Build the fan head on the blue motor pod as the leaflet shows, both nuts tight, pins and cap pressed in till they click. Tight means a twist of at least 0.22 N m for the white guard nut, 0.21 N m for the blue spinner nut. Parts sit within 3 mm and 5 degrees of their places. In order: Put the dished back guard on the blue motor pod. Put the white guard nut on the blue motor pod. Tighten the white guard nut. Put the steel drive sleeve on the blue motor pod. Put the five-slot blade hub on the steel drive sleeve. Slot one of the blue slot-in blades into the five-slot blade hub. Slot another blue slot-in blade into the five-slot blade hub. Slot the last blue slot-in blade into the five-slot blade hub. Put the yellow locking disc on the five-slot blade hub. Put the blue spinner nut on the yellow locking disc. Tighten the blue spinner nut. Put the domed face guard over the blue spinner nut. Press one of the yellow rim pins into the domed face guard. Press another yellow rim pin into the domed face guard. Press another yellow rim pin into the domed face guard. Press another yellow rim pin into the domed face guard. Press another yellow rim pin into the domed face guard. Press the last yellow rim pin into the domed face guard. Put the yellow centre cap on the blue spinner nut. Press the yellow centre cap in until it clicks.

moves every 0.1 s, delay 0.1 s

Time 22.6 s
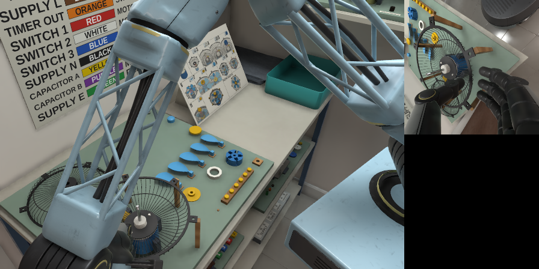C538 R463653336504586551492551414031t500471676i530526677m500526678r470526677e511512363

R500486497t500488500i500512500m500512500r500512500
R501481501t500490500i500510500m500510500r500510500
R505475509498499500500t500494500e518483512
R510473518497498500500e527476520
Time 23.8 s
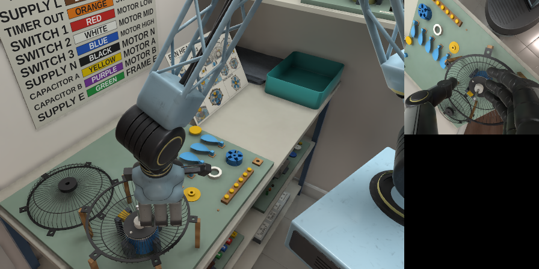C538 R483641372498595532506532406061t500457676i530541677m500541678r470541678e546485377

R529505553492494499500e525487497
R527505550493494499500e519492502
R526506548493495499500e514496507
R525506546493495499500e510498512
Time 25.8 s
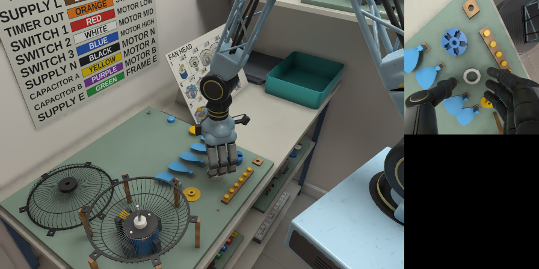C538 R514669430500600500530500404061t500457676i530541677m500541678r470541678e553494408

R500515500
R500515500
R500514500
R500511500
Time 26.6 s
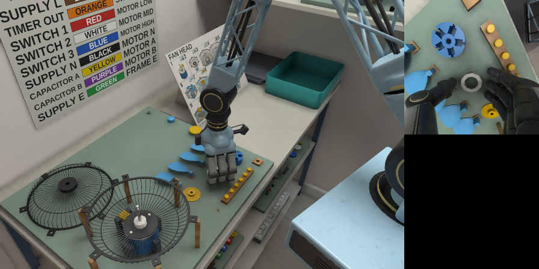C538 R513677430500600500530500404061t500457676i530541677m500541678r470541678e547500411

R500500501t500503500i500497500m500497500r500497500
R500501501t500507500i500494500m500493500r500494500
R500501500t500510500i500491500m500490500r500491500
Rt500502500i500499501m500499500r500499501
Rt500509498i500496500m500495499r500496500
Rt500517495i500491498m500491498r500491498
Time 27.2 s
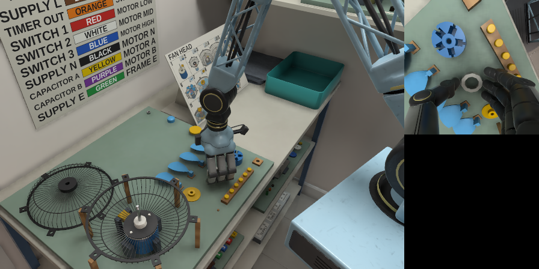C538 R513678430500600500530500404047t500463676i530534678m500534678r470534678e547500411

Rt500522493i500488497m500488497r500488497
Rt500516495
Rt500513497i500495499m500484497r500495499
R500499500t500508499i500498501m500486498r500499501
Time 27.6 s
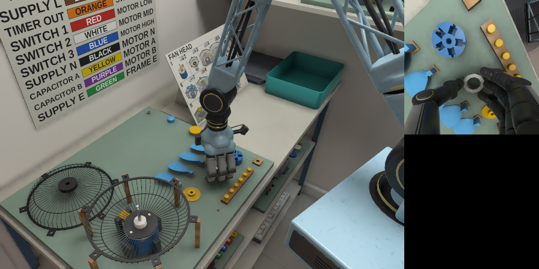C538 R513678430500600500530500404041t500473673i530524675m500537678r470524675e547500411

R500493500t500505499i500501501m500487498r500501501
R500485500t500503499i500503501m500489498r500503501
R499474498500498500500t500501500i500504501m500490498r500504501
R496465494500496500500t500500501i500504501m500491499r500504501
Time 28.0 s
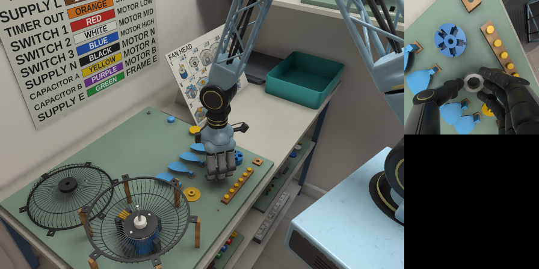C538 R513674430500600500529500404041t500471674i530524676m500536678r470524676e549498410

R488459485500491500500t500500501i500504501m500492499r500503501e522475475
R480457475500485500500m500494499r500502501e519476471
R473461466500479500500t500501500r500502501e514480473
R469468460499476500500e508486477
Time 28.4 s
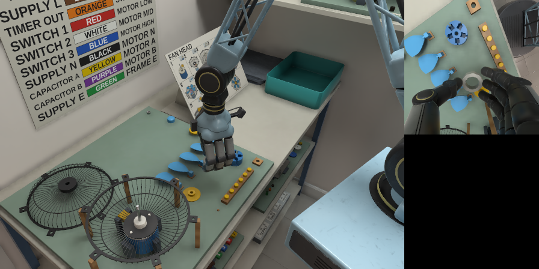C538 R509658424500600500542500409043t500468676i530528677m500534678r470528677e558488400

R465475457499473499500t500501499i500501500m500496499r500502500
R463479455499472499500
R463481455500472500500
R464483454499472501500t500503499m500495499r500499500
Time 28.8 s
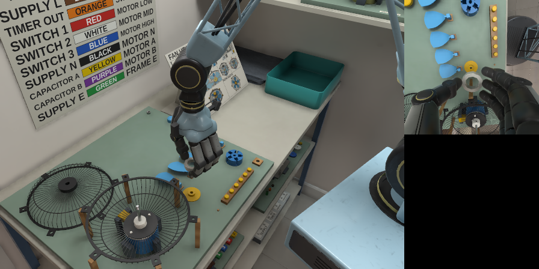C538 R495646406501600500573500432043t500467676i530529677m500533678r470530678e560483391

R463483454499472500500t500507499i500498500m500494499r500497500
R463484454499472500500t500508498m500493498r500497499
R464485456500472500500i500498500m500493499
R467487458499474501500t500506499
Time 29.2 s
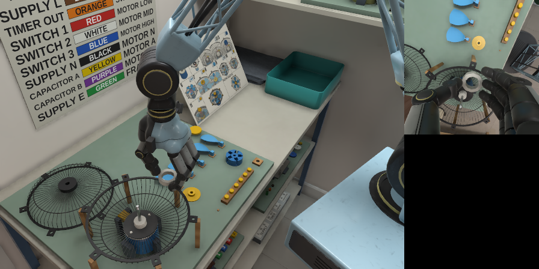C538 R479639386501600501595499468042t500468676i530528677m500533678r470528678e556484388

R471495464499478501500t500504499m500493499e484512511
R477504471499482500500t500503500m500493499r500501501e482517520
R486516483499489500500t500502500i500501500m500494499e480518518
R493525492500495501500t500501500r500502501e481516510
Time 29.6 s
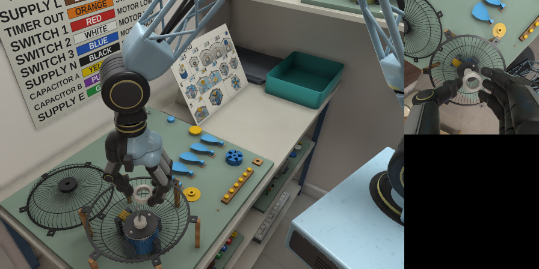C538 R467636370501600501600499501042t500469676i530528677m500534678r470527677e548489391

R499530497500499501500i500502500m500495499e481514506
R500530499e482514504
R500525500t500501499m500496499r500501500e485511502
R501519500
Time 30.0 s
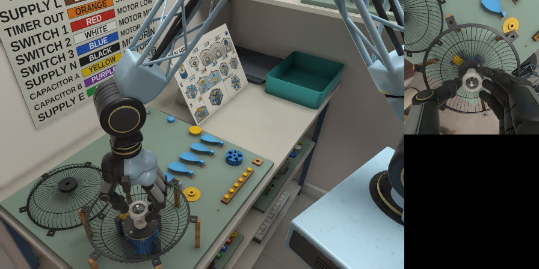C538 R465648368500600500600499506043t500467676i530529677m500533678r470529678e540495394

R501509500
Rt500504499i500499500m500495499r500499500
Rt500507499i500498500m500494499r500498500
Rt500508499i500497500m500493499
